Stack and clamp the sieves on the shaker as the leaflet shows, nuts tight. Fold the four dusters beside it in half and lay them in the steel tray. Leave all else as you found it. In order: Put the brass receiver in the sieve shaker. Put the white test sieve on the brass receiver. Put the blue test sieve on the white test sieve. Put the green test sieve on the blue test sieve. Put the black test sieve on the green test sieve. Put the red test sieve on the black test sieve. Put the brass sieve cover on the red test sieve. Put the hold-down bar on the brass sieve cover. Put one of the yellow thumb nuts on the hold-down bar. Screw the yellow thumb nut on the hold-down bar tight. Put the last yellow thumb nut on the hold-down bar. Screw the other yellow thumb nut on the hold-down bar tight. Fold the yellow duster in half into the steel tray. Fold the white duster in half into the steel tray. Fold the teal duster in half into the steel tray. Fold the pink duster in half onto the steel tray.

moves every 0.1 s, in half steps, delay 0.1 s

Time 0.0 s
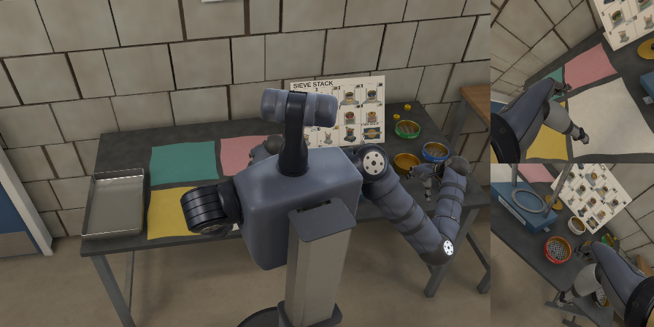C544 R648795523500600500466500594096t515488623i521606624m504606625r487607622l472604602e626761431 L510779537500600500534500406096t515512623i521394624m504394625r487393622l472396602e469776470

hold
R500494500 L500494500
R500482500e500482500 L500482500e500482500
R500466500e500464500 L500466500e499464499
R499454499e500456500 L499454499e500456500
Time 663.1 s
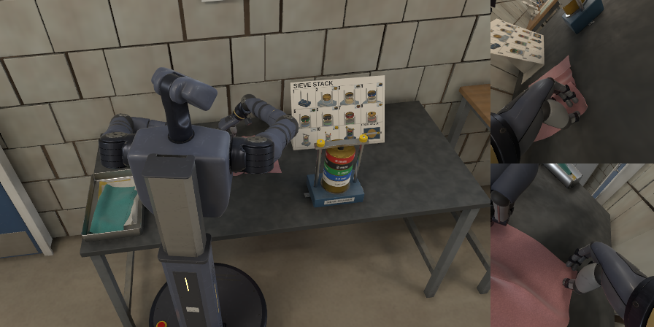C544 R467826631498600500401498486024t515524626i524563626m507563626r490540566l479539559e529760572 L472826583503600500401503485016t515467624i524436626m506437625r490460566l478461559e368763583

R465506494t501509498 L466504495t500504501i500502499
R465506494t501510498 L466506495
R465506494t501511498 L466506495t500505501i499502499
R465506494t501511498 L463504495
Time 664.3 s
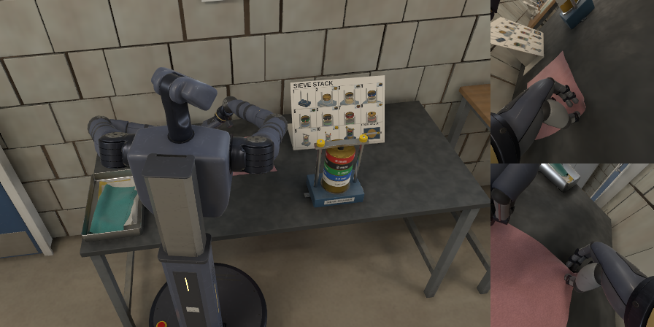C544 R446827628498600500401498485012t516536623i524562626m507563625r490540566l479539559e518761575 L452826580503600500401503485016t515468624i524437626m506437625r490460566l478461559e349759576

R478502496t499500500 L472504496t500509502
R483502496t499499500i500501500 L479506497i500500499
R487502498t499498501 L485506498
Rt500499500
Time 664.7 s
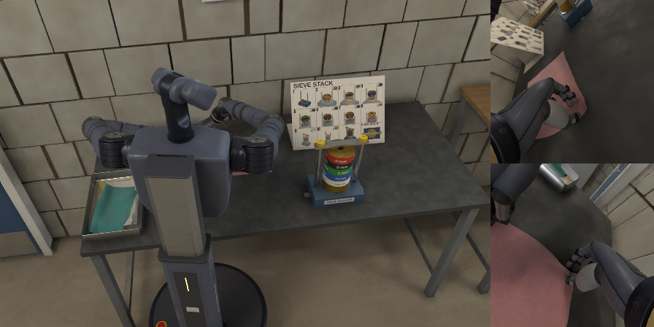C544 R442826627498600500401498485015t515533624i524563626m507563625r490540566l479539559e516761575 L448826580503600501401503485017t515469624i524438625m506437625r490460566l478461559e346758574

Rt500499500 L492506500
R499504501 Lt499508502i500500501
hold
hold
R500492500t500495501i500505500m500505500 L494494500t499513501i500496500m500496500
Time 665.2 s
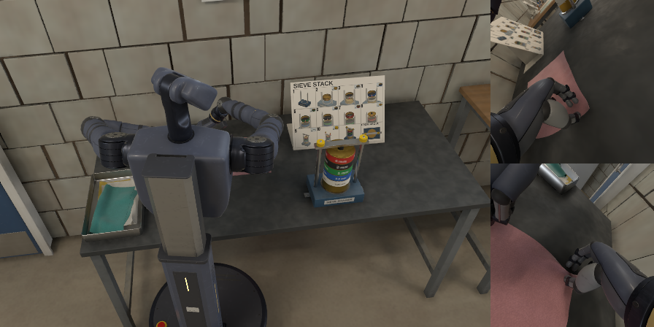C544 R442826627498600500401498485016t515531624i524563625m507563625r490540566l479539559e515761575 L448826580503600500401503485017t515469625i524437626m506437625r490460566l478461559e345758574

R501480501499500501500t499485500i500513500m500513500 L497482500t500523500i500487500m500488500e501482507
R514468504t500477500i500521500m500521500 L515470502t501527498i500479500m500480500e511482515
R527464506t500482500 L532464503t501513498m500483500
R536468508 L542468502t500503499
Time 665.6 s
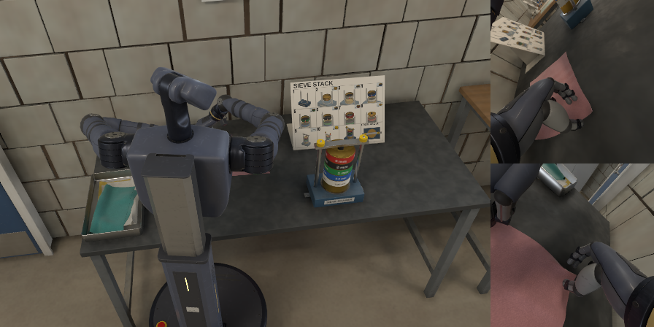C544 R444822627498600499401498485048t515515624i524579626m507578626r490540566l479539559e519759576 L449822580503600500401503485056t515493625i524422626m506422625r490460566l478461559e347755577

R542474508t500497500 L545474505t500496500
R543478509 L546478507
R542480511 L548482505t500498500
R545488511e524488494 L551488506
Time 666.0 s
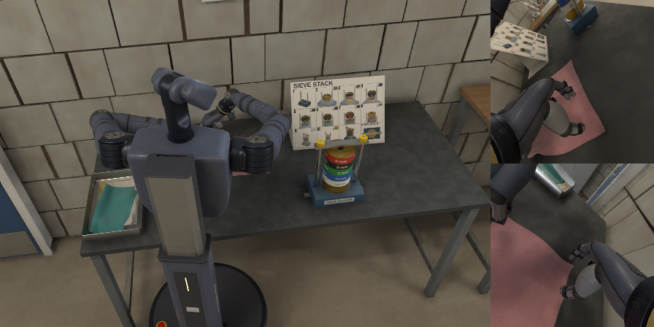C544 R453816629497600500401497485060t515509624i524585625m507584626r490540566l479539559e525756575 L459816581502600500401502485061t515492624i524416626m506416625r490460566l478461559e357755581

R548496508e524490494 L552494507
R549502510 L551500506
R546502510 L551502506
R542502508 L545504505
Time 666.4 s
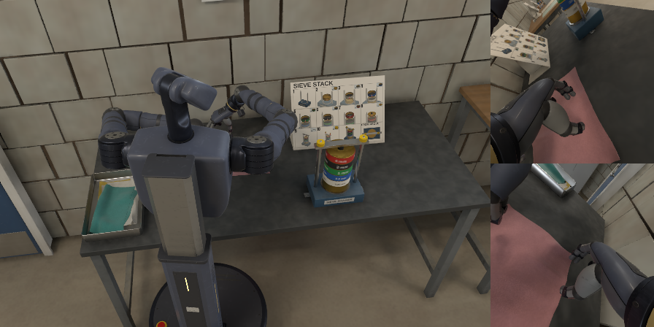C544 R463815632497600499401497486060t515509624i524585625m507584626r490540566l479539559e530755573 L471815583502600500401502485060t515491624i524416626m506416625r490460566l478461559e368756585

R536504508 L538504503
R527504506 L530502503
R518502502 L520500504
R510500502 L510500502
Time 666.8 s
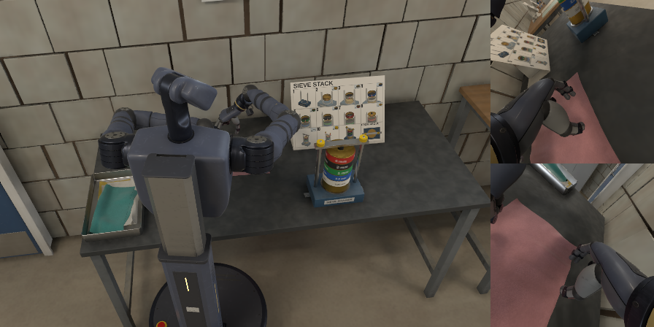C544 R470816633497600499401497485060t515509624i524585625m507584626r490540566l479539559e532755572 L479816584502600500401502485060t515491624i524416626m506416625r490460566l478461559e375758586

hold
hold
hold
hold
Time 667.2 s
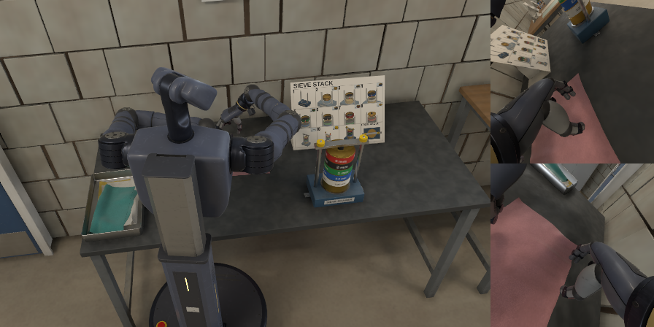C544 R471816633497600499401497485060t515509624i524585625m507584626r490540566l479539559e532755572 L479816584502600500401502485060t515491624i524416626m506416625r490460566l478461559e375758586

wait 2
R490510495 L500510497
R481520490 L502520496e504504499
R485528492 L500526497
R496530498 L500530500
